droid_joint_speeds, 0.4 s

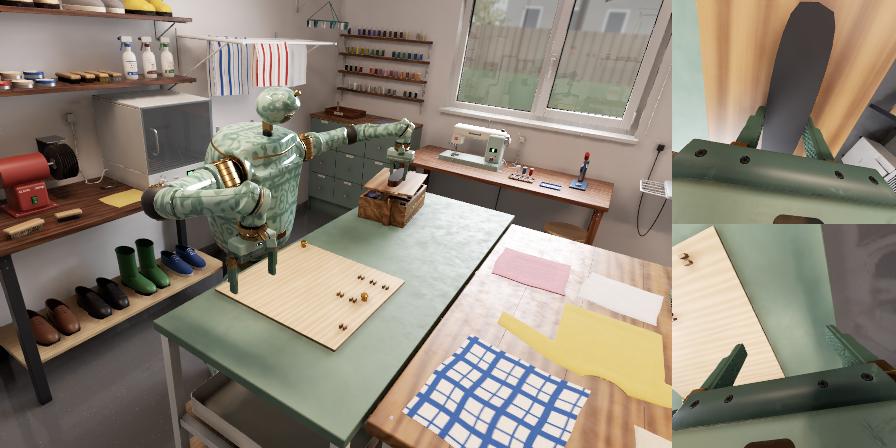R joints 128 81 -105 91 -131 129 -25, 432 -526 175, 1 0 -100, -21 -98 0, 110. L joints 110 80 -85 97 143 -132 -18, 433 488 170, 0 -1 -100, -99 -10 0, 48. Torso joints 286. Base. Camera 1003 -1245 757, -40 81 -42, 88 47 7

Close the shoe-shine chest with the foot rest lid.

[0.00, 0.00, 0.00, 0.01, 0.00, 0.00, 0.00, 0.00, -0.06, 0.09, 0.03, 0.01, -0.07, 0.06, -0.26, 0.66, 0.000, 0.000, 0.000, 0.000]
